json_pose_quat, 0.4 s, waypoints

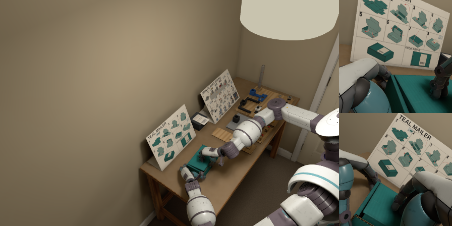R 691 123 82, 17 2 -99, 98 14 17, 40, tips 21 26 154, 30 85 155, 6 88 155. L 726 207 25, 9 -74 -67, -99 -11 -1, 119, tips 22 20 148, 30 -133 151, 6 -130 154. Base. Camera 35 973 1493, 56 -49 -66, -71 -70 -8
{"right": {"position": [0.691, 0.123, 0.082], "rotation": [0.057, 0.654, 0.752, 0.063], "gripper": 0.040, "thumb": [0.021, 0.026, 0.154], "index": [0.030, 0.085, 0.155], "middle": [0.006, 0.088, 0.155]}, "left": {"position": [0.726, 0.207, 0.025], "rotation": [0.270, 0.679, -0.610, 0.306], "gripper": 0.119, "thumb": [0.022, 0.020, 0.148], "index": [0.030, -0.133, 0.151], "middle": [0.006, -0.130, 0.154]}, "base": [0.000, 0.000, 0.000]}

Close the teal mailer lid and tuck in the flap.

{"right": {"position": [0.685, 0.123, 0.078], "rotation": [-0.019, 0.656, 0.754, -0.021], "gripper": 0.034, "thumb": [0.021, 0.030, 0.153], "index": [0.029, 0.086, 0.155], "middle": [0.006, 0.086, 0.154]}, "left": {"position": [0.725, 0.207, 0.025], "rotation": [0.270, 0.678, -0.612, 0.304], "gripper": 0.116, "thumb": [0.021, -0.004, 0.152], "index": [0.030, -0.108, 0.157], "middle": [0.005, -0.115, 0.155]}}
